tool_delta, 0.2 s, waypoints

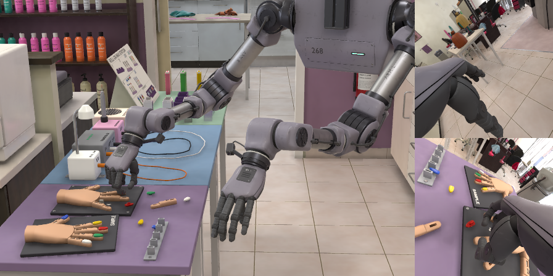R -256 698 1712, 0 100 -1, -54 -1 -84, 12, tips 15 28 109, 23 66 110, 5 44 74, -11 40 66, -27 38 59. L 38 600 1258, -11 99 -9, 48 14 87, 96, tips 15 12 123, 26 -105 124, 5 -106 125, -16 -106 122, -40 -102 103. Base. Camera 739, -1 30 95, 100 2 0

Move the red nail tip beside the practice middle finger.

R510507501499499540505t500496500i500503500m500500500r500500500l500500501 L500500500i500500500m500500500 B500500500
